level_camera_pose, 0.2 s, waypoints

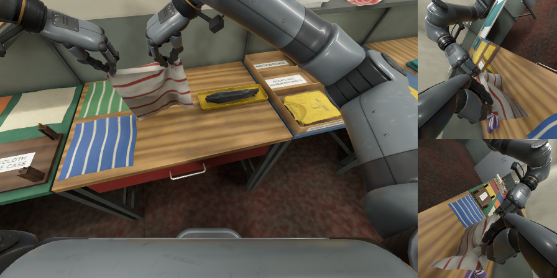R -114 239 440, -9 94 33, -96 0 -26, 0, tips 17 41 122, 24 58 124, 6 57 123, -14 43 57. L -275 239 400, -9 94 34, -97 0 -26, 0, tips 17 -45 121, 24 -58 124, 6 -51 121, -14 -43 57. Base. Head 0 55. Camera 1305, 0 82 57, 100 0 0
R472560360491594533404500474000t500500500i500500500m500500500r500500500 L431560350491594534403500474000t500500500i500500500m500500500r500500500 B500500500 E500500

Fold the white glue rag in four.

Rt500503499i500498499m500499499r500499500 Lt503488495i499509497m500501500r500501500
